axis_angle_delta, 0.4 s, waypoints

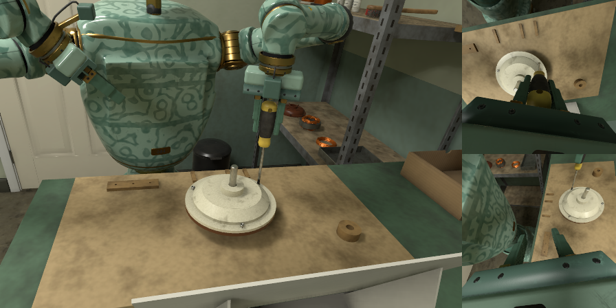R 351 -140 254, -11 69 -71, 99 15 0, 50. L 489 149 208, 0 1 -100, 56 83 1, 33. Base. Camera 997 -196 471, -77 41 -48, 42 90 9

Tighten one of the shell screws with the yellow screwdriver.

right position: 0.0 0.0 0.0; rotation: -0.91 0.35 -0.23 1.0
left position: 0.1 0.1 -0.2; rotation: -0.01 0.01 -1.00 53.6; gripper: 2.3
base: 0.0 0.0 0.0
